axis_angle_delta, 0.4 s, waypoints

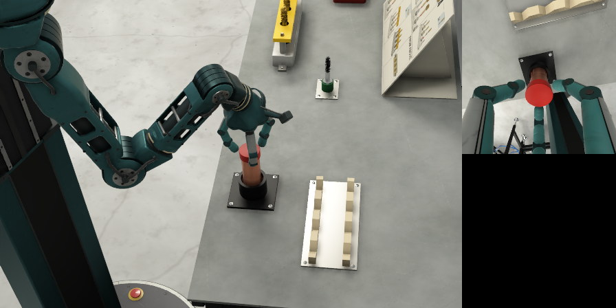R 335 280 144, 1 0 -100, -34 -94 0, 53, tips 0 -35 152, 30 17 152, -30 17 152. Base. Camera 981 -691 1308, -41 57 -71, 86 51 -8

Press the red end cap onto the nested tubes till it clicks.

position: 0.0 0.0 0.6; rotation: -0.52 0.84 0.14 0.9; gripper: 6.0; thumb: 0.0 -0.2 0.0; index: 0.2 0.2 0.0; middle: -0.3 0.1 0.0
base: 0.0 0.0 0.0
